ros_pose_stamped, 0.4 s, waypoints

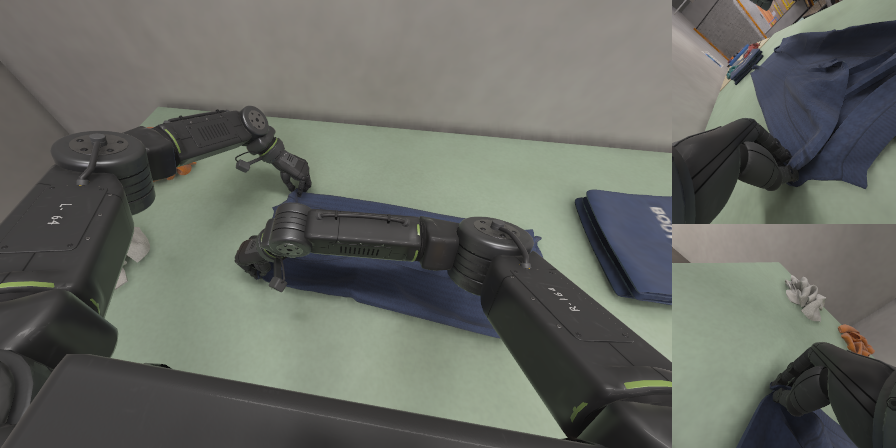R 346 213 816, 0 0 -100, 7 100 0, 0, tips 11 34 103, 19 45 106, 1 43 106, -11 38 102, -23 40 92. L 586 184 817, 0 -1 -100, 7 100 -1, 1, tips 13 -30 105, 18 -44 106, 2 -44 105, -11 -39 103, -23 -40 92. Base. Head 9 54. Camera 125 12 1345, 57 9 -81, 15 -99 0
right_pose: {position: {x: 0.3456, y: 0.2127, z: 0.8161}, orientation: {x: -0.035, y: -0.999, z: 0.000, w: 0.000}}
right_gripper: {position: 0.0000}
right_thumb: {thumb_x: 0.0113, thumb_y: 0.0337, thumb_z: 0.1032}
right_index: {index_x: 0.0187, index_y: 0.0447, index_z: 0.1063}
right_middle: {middle_x: 0.0009, middle_y: 0.0434, middle_z: 0.1061}
right_ring: {ring_x: -0.0105, ring_y: 0.0384, ring_z: 0.1018}
right_little: {little_x: -0.0233, little_y: 0.0397, little_z: 0.0919}
left_pose: {position: {x: 0.5864, y: 0.1840, z: 0.8171}, orientation: {x: -0.034, y: -0.999, z: 0.004, w: 0.000}}
left_gripper: {position: 0.0015}
left_thumb: {thumb_x: 0.0132, thumb_y: -0.0297, thumb_z: 0.1051}
left_index: {index_x: 0.0178, index_y: -0.0439, index_z: 0.1060}
left_middle: {middle_x: 0.0022, middle_y: -0.0437, middle_z: 0.1049}
left_ring: {ring_x: -0.0106, ring_y: -0.0386, ring_z: 0.1026}
left_little: {little_x: -0.0235, little_y: -0.0401, little_z: 0.0918}
base: {forward: 0.0000, left: 0.0000, turn_left: 0.000}
head: {pan: 0.150, tilt: 0.948}

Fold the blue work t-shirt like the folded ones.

right_pose: {position: {x: 0.3462, y: 0.2047, z: 0.8381}, orientation: {x: -0.035, y: -0.999, z: 0.000, w: 0.001}}
right_thumb: {thumb_x: 0.0178, thumb_y: 0.0694, thumb_z: 0.0818}
right_index: {index_x: 0.0147, index_y: 0.0187, index_z: 0.0923}
right_middle: {middle_x: 0.0047, middle_y: 0.0299, middle_z: 0.0992}
right_ring: {ring_x: -0.0105, ring_y: 0.0391, ring_z: 0.1018}
right_little: {little_x: -0.0231, little_y: 0.0404, little_z: 0.0919}
left_pose: {position: {x: 0.5863, y: 0.1766, z: 0.8392}, orientation: {x: -0.034, y: -0.999, z: 0.004, w: 0.001}}
left_gripper: {position: 0.0000}
left_thumb: {thumb_x: 0.0183, thumb_y: -0.0705, thumb_z: 0.0805}
left_index: {index_x: 0.0152, index_y: -0.0192, index_z: 0.0925}
left_middle: {middle_x: 0.0043, middle_y: -0.0327, middle_z: 0.0987}
left_ring: {ring_x: -0.0106, ring_y: -0.0385, ring_z: 0.1026}
left_little: {little_x: -0.0233, little_y: -0.0404, little_z: 0.0918}
base: {forward: 0.0000, left: -0.0001, turn_left: 0.000}
